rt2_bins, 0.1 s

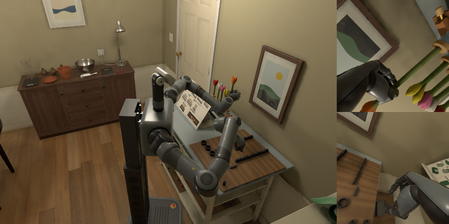R 492 -86 294, -1 1 -100, 100 1 -1, 15, tips 17 25 123, 25 68 125, 6 44 75, -13 40 67. L 580 540 324, -13 99 2, -99 -13 9, 8, tips 17 -34 123, 25 -59 125, 6 -58 125, -14 -43 57. Base. Camera 162 -1036 1186, -4 83 -56, 100 6 0

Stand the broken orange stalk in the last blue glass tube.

0 128 128 128 128 128 128 217 128 128 128 128 128 128 128 128 128 128 128 128 128 128 121 128 128 128 255 128 128 128 128 128 128 128 128 128 128 128 128 128 128 128
